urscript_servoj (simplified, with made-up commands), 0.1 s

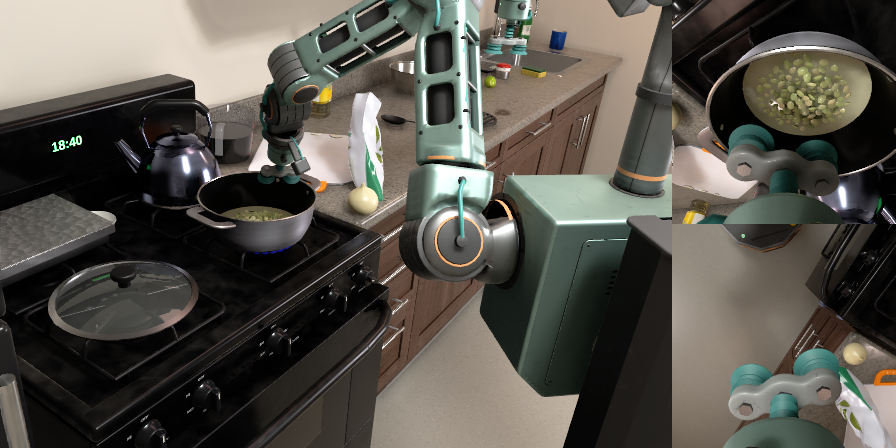R joints 154 -8 32 60 -66 -98 98, 458 24 442, 0 0 -100, 0 100 0, 40. L joints 149 -8 -51 122 -44 -13 -17, 483 427 190, 43 2 -90, -1 100 1, 40. Torso joints 688. Camera -635 544 675, 87 -18 -46, -17 -98 6
right: servoj([2.6808, -0.1385, 0.5570, 1.0488, -1.1506, -1.7143, 1.7050])
right: rq_move(0)
left: servoj([2.6066, -0.1334, -0.8867, 2.1220, -0.7701, -0.2264, -0.3015])
left: rq_move(0)
set_torso([0.688])

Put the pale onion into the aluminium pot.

left: servoj([2.6149, -0.2113, -0.7716, 2.1412, -0.7451, -0.1061, -0.1982])
